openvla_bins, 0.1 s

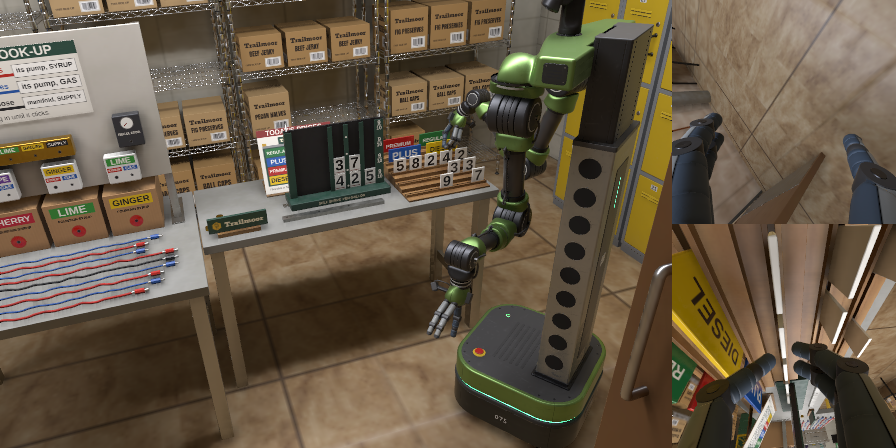R 470 -336 2335, -35 89 30, 31 41 -86, 18, tips 0 -18 146, 12 17 147, -12 17 147. L 312 311 1581, -33 94 2, 55 18 82, 126, tips 0 75 145, 12 -74 147, -12 -74 147. Base. Camera 1760, -6 -87 -49

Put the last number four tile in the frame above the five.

128 128 128 128 128 128 36 128 128 128 128 128 128 128 128 128 128 128 128 128 128 128 255 128 128 128 128 128 128 128 128 128 128 128 128
